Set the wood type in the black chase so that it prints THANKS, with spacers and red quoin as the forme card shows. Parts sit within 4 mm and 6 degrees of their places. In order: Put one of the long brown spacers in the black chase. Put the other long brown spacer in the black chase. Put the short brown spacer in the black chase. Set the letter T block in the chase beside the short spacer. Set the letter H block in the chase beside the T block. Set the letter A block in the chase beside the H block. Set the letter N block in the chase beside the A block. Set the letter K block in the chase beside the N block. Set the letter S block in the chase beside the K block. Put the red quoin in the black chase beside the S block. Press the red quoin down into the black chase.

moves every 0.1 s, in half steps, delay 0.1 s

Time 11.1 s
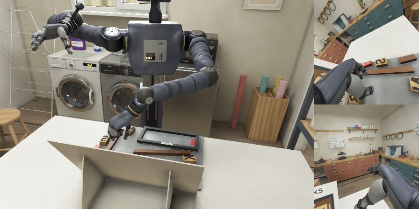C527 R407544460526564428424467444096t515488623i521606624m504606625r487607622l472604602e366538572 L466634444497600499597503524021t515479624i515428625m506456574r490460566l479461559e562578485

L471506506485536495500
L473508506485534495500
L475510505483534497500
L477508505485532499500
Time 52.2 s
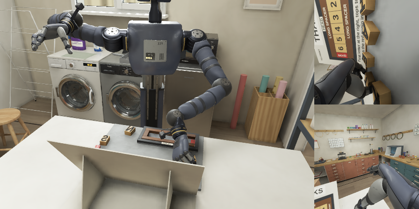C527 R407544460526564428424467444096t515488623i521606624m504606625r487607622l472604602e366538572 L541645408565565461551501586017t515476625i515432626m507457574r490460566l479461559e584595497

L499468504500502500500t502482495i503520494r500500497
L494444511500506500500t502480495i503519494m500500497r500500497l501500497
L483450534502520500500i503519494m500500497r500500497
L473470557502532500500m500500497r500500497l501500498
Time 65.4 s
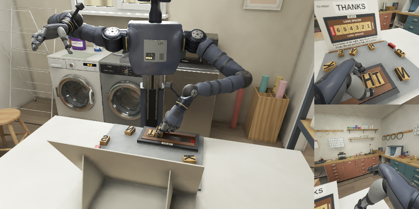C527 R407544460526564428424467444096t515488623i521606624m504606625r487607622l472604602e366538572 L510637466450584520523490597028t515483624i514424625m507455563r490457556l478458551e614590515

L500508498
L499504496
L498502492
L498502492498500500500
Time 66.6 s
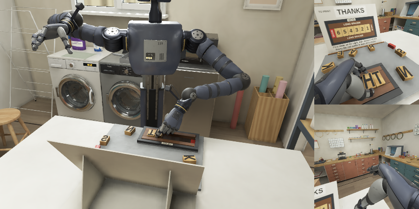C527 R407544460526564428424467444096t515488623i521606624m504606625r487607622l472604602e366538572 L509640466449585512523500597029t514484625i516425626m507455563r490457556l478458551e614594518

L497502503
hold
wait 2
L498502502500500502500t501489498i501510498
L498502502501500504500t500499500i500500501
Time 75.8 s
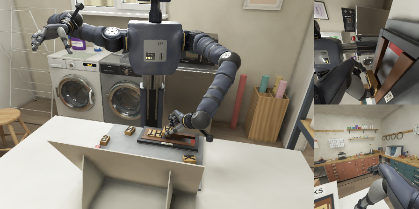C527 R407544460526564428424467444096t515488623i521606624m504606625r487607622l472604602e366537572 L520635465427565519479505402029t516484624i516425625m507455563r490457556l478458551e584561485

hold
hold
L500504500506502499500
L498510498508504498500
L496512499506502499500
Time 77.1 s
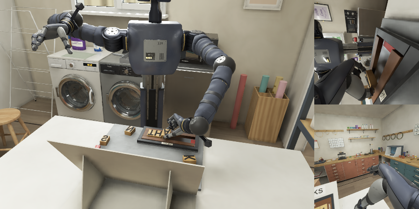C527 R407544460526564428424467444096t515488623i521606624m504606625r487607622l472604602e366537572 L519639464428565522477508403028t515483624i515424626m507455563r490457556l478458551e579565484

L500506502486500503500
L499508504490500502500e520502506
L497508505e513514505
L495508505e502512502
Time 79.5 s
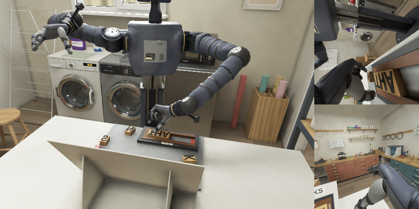C527 R407544460526564428424467444096t515488623i521606624m504606625r487607622l472604602e366538572 L500634470434572480534504406040t515491624i515415626m507457574r490460566l479461559e594556489

L458498515503464493500
L458500515503462493500
L458502515503462495500
L458504515505464495500
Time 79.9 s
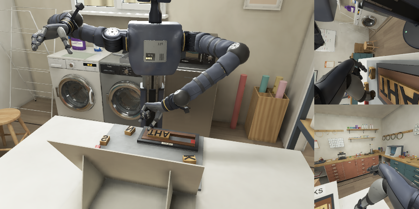C527 R407544460526564428424467444096t515488623i521606624m504606625r487607622l472604602e366538572 L491634473446576464559504419040t515491624i515415626m507457574r490460566l479461559e592551488

L460506515505464493500
L458506513503464493500
L456508516503464493500
L458508513503464493500
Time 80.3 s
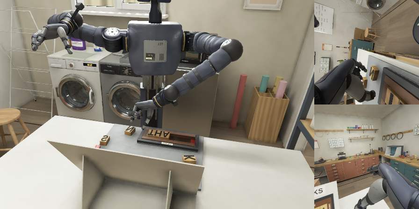C527 R407544460526564428424467444096t515488623i521606624m504606625r487607622l472604602e366538572 L483635475461580454579503438040t515491624i515415626m507457574r490460566l479461559e583547485

L462510512503466493500
L470508511503472495500
L479506507502480498500
L489504504500490498500
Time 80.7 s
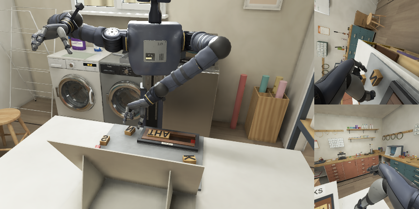C527 R407545460526564428424467444096t515488623i521606624m504606625r487607622l472604602e366538572 L476637478476583449591501458040t515491624i515415626m507457574r490460566l479461559e569544482

L495502503500496498500
hold
hold
hold
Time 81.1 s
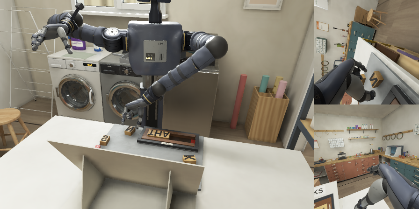C527 R407544460526564428424467444096t515488623i521606624m504606625r487607622l472604602e366538572 L475638478479583448592500461040t515491624i515415626m507457574r490460566l479461559e566544482

L500502500500500502500t500495500i499504500
L500504500
L500504498i500504500
L500506498t500496500i500505500
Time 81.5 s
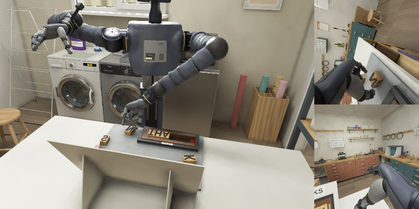C527 R407544460526564428424467444096t515488623i521606624m504606625r487607622l472604602e366538572 L475638478478583448592501461034t515487624i515419626m507457574r490460566l479461559e566545482

L500514500i500505500
L500524502t500497500i500505500
L502528500t500496500i500506500e506538499
L502524500t500496500i500506500e510536500
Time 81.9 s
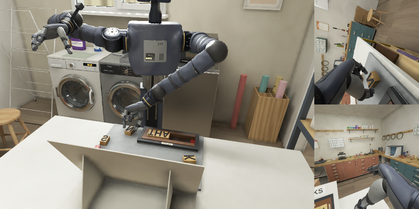C527 R407544460526564428424467444096t515488623i521606624m504606625r487607622l472604602e366538572 L474642478478583448592501461028t515483624i515425626m507457574r490460566l479461559e566548481

L502514500t500496500i500506500e508522498
L500506500t500496500i500507500e506514501
Lt500496500i500507500e506510501
Lt500496500
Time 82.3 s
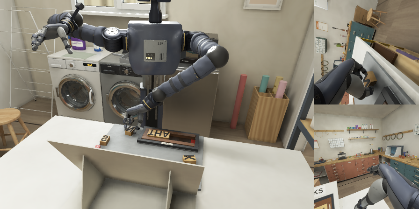C527 R407544460526564428424467444096t515488623i521606624m504606625r487607622l472604602e366538572 L475645478478583448592501461020t515479624i515432626m507457574r490460566l479461559e568554481

L500498500t501493499i501508498m500500499r500500499
L502492500t501485497i502515495m500500497r500500497l500500498
L504472499500498500500t502479495i504521493
L512452497m500500497r500500497l501500497
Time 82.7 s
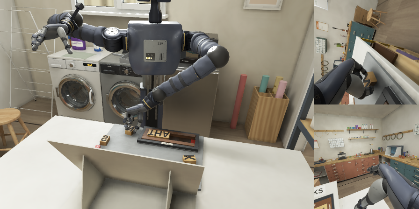C527 R407545460526564428424467444096t515488623i521606624m504606625r487607622l472604602e366538572 L475644478478583448592501462018t515478625i515435626m507457573r490460564l479461558e569554482

L543452489502496500500t502478494i503521493m500500497r500500497
L575466480502494500500m500500497r500500497l501499497
L593480476502492500500m500500497r500500497
L597486475504492499500
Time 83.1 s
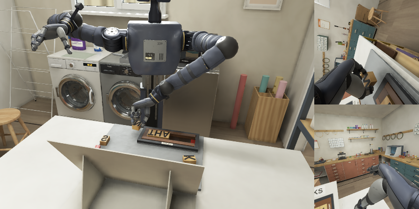C527 R407545460526564428424468444096t515488623i521606624m504606625r487607622l472604602e366538572 L486635475480583448594501465017t515478624i515435626m507457569r490460561l479460555e578545484

L597492475504492499500m500500497r500499497l500500498
L595496476502492498500
L593504474502490498500m500500497l500500498
L593508474504490499500r499499498l500499499
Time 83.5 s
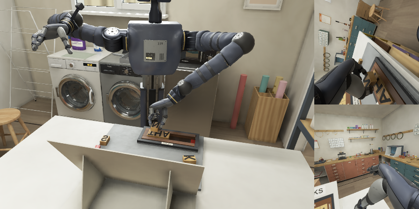C527 R407544460526564428424467444096t515488623i521606624m504606625r487607622l472604602e366538572 L507633469484584448596501471017t515478624i515435626m507457566r491459558l479460553e596541491

L593512476504492499500
L587514477502492498500m500499499r499499499l500499499
L566512482502494498500
L540506487
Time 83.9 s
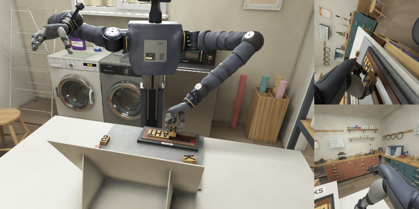C527 R408544460526564428424467444096t515488623i521606624m504606625r487607622l472604602e366538572 L527636464488585449597501477017t515478624i515435626m507456564r490458556l479459551e610540500

L523504493500498500500m500499499r500499499l500499500
L512502497500498500500
hold
L502500500
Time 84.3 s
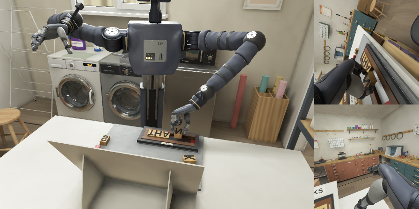C527 R407544460526564428424467444096t515488623i521606624m504606625r487607622l472604602e366538572 L531637463488585449598501478018t515478624i515435626m507455563r490457556l478458551e613541503

hold
hold
L496504499505502495500
L493508497509502492500
L495508497507502494500
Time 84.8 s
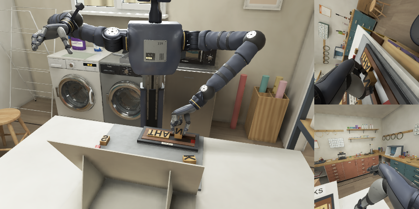C527 R407544460526564428424467444096t515488623i521606624m504606625r487607622l472604602e366538572 L531637463489586451598500478018t515478624i515435626m507455563r490457556l478458551e612539502

L498508498
L500508498
L501506496
L500502492
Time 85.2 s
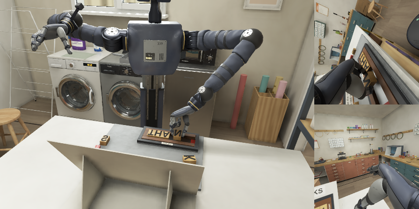C527 R407545460526564428424467444096t515488623i521606624m504606625r487607622l472604602e366538572 L530639463491588454597498477018t515478624i515435626m507455563r490457556l478458551e608538500

L498500492498500500500
L497502497494500501500
L500504500488500503500
L500506502486500503500
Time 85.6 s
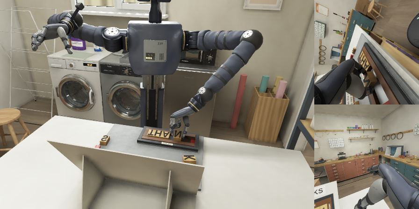C527 R407544460526564428424467444096t515488623i521606624m504606625r487607622l472604602e366538572 L530640462490587452597498477018t516478624i515435626m507455563r490457556l478458551e609540500

L502508502486500503500
L502510500t500479494
L500512500
L500512502
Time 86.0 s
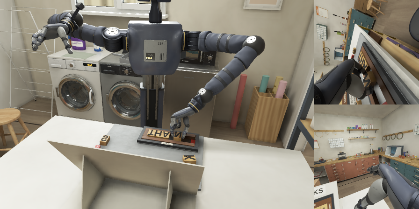C527 R407544460526564428424467444096t515488623i521606624m504606625r487607622l472604602e366538572 L531641462489583445597498477018t515478624i515435626m507455563r490457556l478458551e613546503

L500512502
L500508502
hold
hold
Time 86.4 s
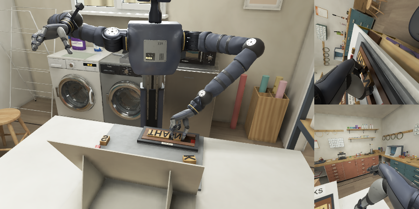C527 R407544460526564428424467444096t515488623i521606624m504606625r487607622l472604602e366538572 L531643462489583445597498477018t514478624i515435626m507455563r490457556l478458551e614548503

hold
L500498500501500506500t501484496i502516495
L502498500502500510500t501495499i501505499
L504496501504500520500t500501500i500499500
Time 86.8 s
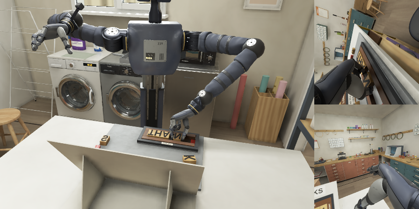C527 R407545460526564428424467444096t515488623i521606624m504606625r487607622l472604602e366538572 L530643462488583445597499477018t514478624i515435626m507455563r490457556l478458551e615549503

L504494499506500529500t500502500i500498500
L504494499507500533500t500503500i500497500
L502494500507500531500t500504500i500496500
L492494502506500527500t500505500i500491500m500501505r500500503l501502503
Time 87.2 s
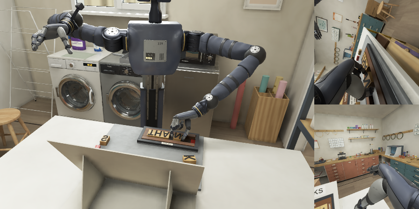C527 R407544460526564428424467444096t515488623i521606624m504606625r487607622l472604602e366538572 L530642462472581449596519478022t514481624i515432626m507455563r490457556l478458551e622560512

L480496504503500522500t500502500i500493500m500502507r500501504l500501503
L477498507501500512500t501499500m499502507r500502507l500501504
L475498507501500504500i500493500m499500506r500501504l500501502
L475500507i500489501m500500502r500499503l500500502
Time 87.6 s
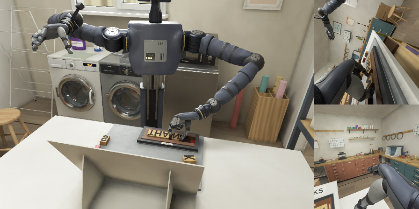C527 R408544460526564428424467444096t515488623i521606624m504606625r487607622l472604602e366538572 L528641463460577451592534479025t514484624i515432625m507457569r490459560l478459554e624569517

L479500509i499486501m500500502r500500502l501502503
L487502507i499482502m500500502r500500502
L491500506i499479503l501501503
L497490503i499486502m500499502r500500501
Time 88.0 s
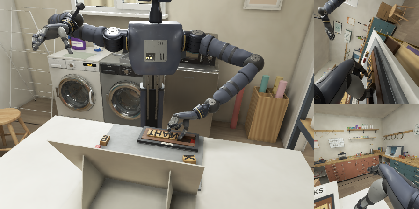C527 R408544460526564428424467444096t515488623i521606624m504606625r487607622l472604602e366538572 L526641463460577451592534479024t515483624i515431624m506457573r490459564l479461558e624569516

L504478499i500502500r500501501
L506472499i500507499
L504474499
L502484500i500503500
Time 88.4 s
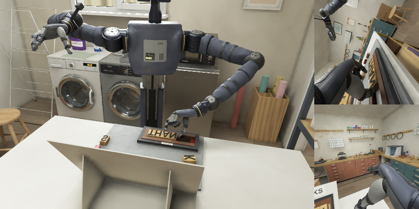C527 R407544460526564428424467444096t515488623i521606624m504606625r487607622l472604602e366538572 L526637464460577451592534479029t515483624i515421625m506456574r490460566l479461560e624566516

hold
hold
hold
L509500478497494495500t500505500i500495500
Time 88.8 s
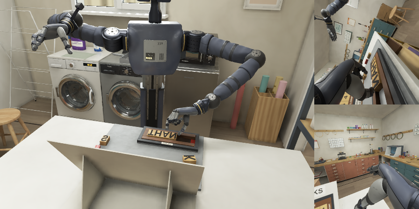C527 R407544460526564428424467444096t515488623i521606624m504606625r487607622l472604602e366538572 L526635463460577451592534479028t515483624i515424625m506456574r490460566l479461560e625564516

L517502453491488488500t500511500i500489500
L521502436488484482500
L525500425488482480500
L528500418485480479500
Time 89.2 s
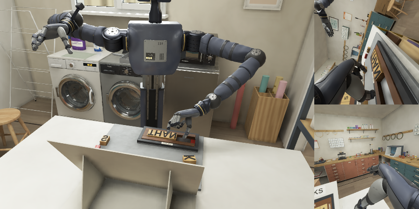C527 R407544460526564428424467444096t515488623i521606624m504606625r487607622l472604602e366538572 L530635455470577444595525484041t515492624i515414625m506456574r490460566l479461560e623562513

L529506418485480479500
L528510420487480478500
L526512429488482480500
L517510447489486486500
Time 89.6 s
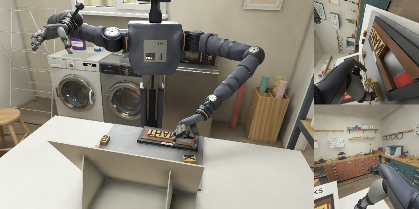C527 R407544460526564428424467444096t515488623i521606624m504606625r487607622l472604602e366538572 L537637437491574434600509497044t515494624i515413625m506456574r490460566l479461560e618558506

L511508467494492491500
L506504482497496495500
L504502491497498497500
L501502496
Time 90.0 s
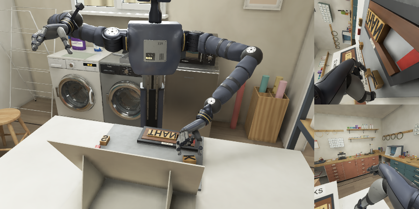C527 R407544460526564428424467444096t515488623i521606624m504606625r487607622l472604602e366538572 L540638428502571430600501504044t515494624i515413625m506456574r490460566l479461560e614558503

hold
hold
hold
L500512502500498500500t500493500i500505500
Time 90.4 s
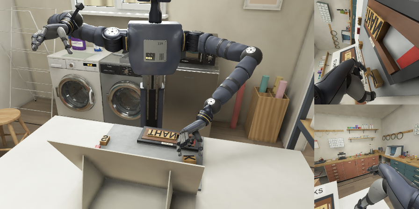C527 R407544460526564428424467444096t515488623i521606624m504606625r487607622l472604602e366538572 L540638427502571429600500504044t515494624i515413625m506456574r490460566l479461560e614558502

L498522502
L498524502i500505500
L500520500t500496500i500505500
L502512500t500497500i500505500
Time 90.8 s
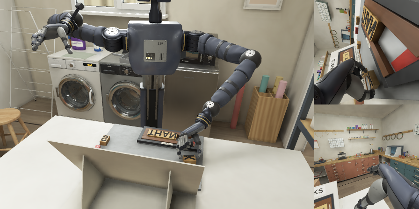C527 R407544460526564428424467444096t515488623i521606624m504606625r487607622l472604602e366538572 L540642427503571429600500505035t515487624i515418625m506456574r490460566l479461560e613562503

L500504500t500497500i500505500
Lt500497500i500505500
Lt500498500i500503500
Lt501490499i501510499m500500498r500500499l500499498
L500494502t501482497i502517497m500500497r500500497l501500497
L500468502500498500500t501480496i502519496m500500497l501500497
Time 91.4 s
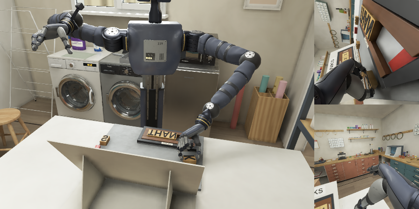C527 R407544460526564428424467444096t515488623i521606624m504606625r487607622l472604602e366538572 L540643427503571429600500505030t515485624i515423625m506456574r490460565l479461559e613563503

L499446504500494498500t501478496i502521495m500500497r500500497l501500497
L495452515502482498500m500500497r500500497
L490470529502470500500m500500497l500500498e497470495
L489482533502466500500m500500497r500500497l500500498
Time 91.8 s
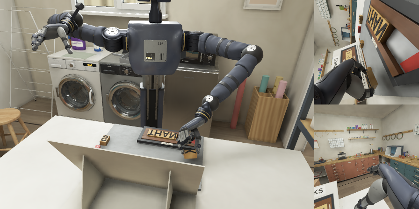C527 R407544460526564428424467444096t515488623i521606624m504606625r487607622l472604602e366538572 L540635429508571430599500511028t515484624i514424625m506456570r490460561l479461555e614555502

L490488531500464498500
L492490530500464498500m500500497r500499497l500499498
L491492533502464498500
L491492533502464498500m500500497
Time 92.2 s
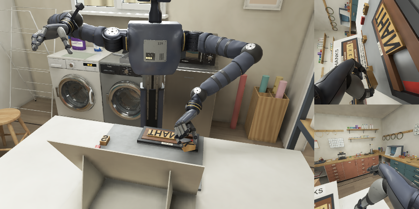C527 R407544460526564428424467444096t515488623i521606624m504606625r487607622l472604602e366538572 L538632436526571435593499537028t515484624i514424625m506456566r490460558l479460553e612554501

L490494531502462498500m500499498r500499499l500499499
L490498531502462500500e462516473
L492500530500464498500e462514473
L492500530500464498500m500500499r499499499l500499499e458520474
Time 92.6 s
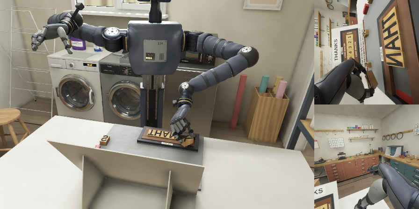C527 R407544460526564428424467444096t515488623i521606624m504606625r487607622l472604602e366538572 L537631443544572446579498561029t515484624i514424625m506455563r490459557l478459551e606557496

L492502530502464498500e456520475
L492506530502464498500
L492506528500464498500
L492508528502462498500
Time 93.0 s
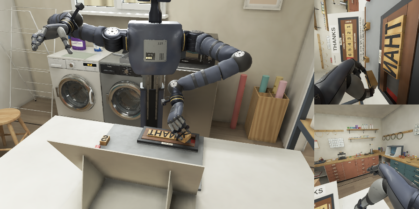C527 R407544460526564428424467444096t515488623i521606624m504606625r487607622l472604602e366538572 L536631451557572460560497580029t515484624i514424625m506455563r490458556l478458551e597562491

L492510528502462498500
L492510530502464498500
L494510528500468498500
L494510522500476498500e468520493
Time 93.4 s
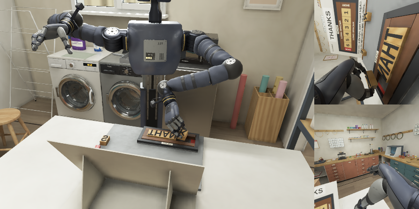C527 R407544460526564428424467444096t515488623i521606624m504606625r487607622l472604602e366538572 L534634458567571478536495593029t515484624i514424625m506455562r490458556l478458551e587569488

L497508515500482498500
L498504509502490500500
L499502504502494500500
hold
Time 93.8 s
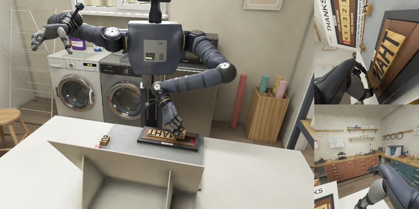C527 R407545460526564428424467444096t515488623i521606624m504606625r487607622l472604602e366538572 L534635462570571488522495597029t515484624i514424625m506455562r490458556l478458551e582573487

hold
hold
L501506496506502499500
L503512493510502498500
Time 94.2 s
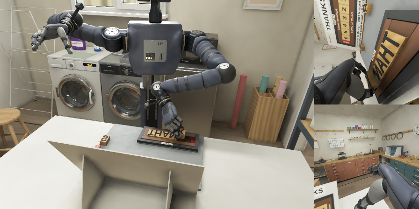C527 R407544460526564428424467444096t515488623i521606624m504606625r487607622l472604602e366538572 L534635462570570489521494598029t515484624i514424625m506455562r490458556l478458551e581573487

L503512495508502498500
L500512498
L499508496
L499504494
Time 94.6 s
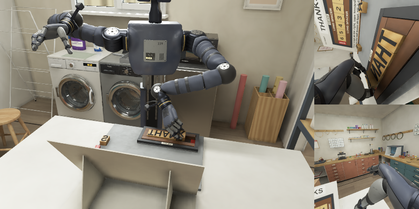C527 R407544460526564428424467444096t515488623i521606624m504606625r487607622l472604602e366538572 L534638461571570492522489597029t515484624i514424625m506455562r490458556l478458551e582574487

L498502492
L499502494
L499502496495500503500t500478496i503520496r500499500
L500502498489500504500
